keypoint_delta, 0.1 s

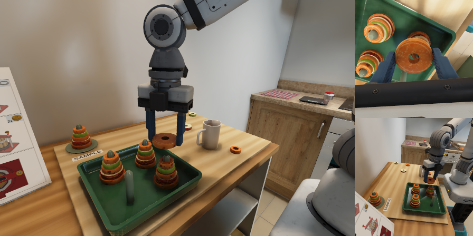R -21 178 353, 1 100 0, 95 -1 -32, 59. Base. Camera 306, 1 34 94, 100 -4 0

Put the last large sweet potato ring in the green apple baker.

R464504457504500498496501500 B500500500
